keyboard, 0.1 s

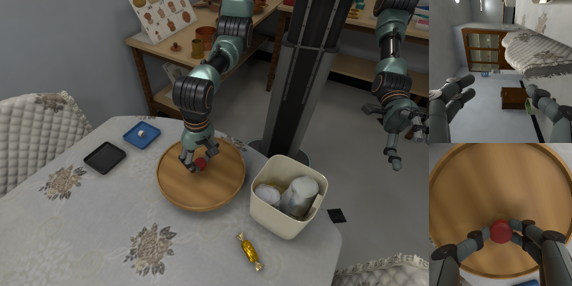R -46 529 399, 0 100 0, -80 0 -60, 25, tips 0 -22 145, 12 19 146, -12 21 146. L 412 392 318, -28 4 -96, 1 100 4, 75, tips 0 47 145, 12 -46 147, -12 -46 147. Base. Camera 611, -1 75 66, 100 1 0

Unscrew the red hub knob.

R> a1 f1 q12 x15
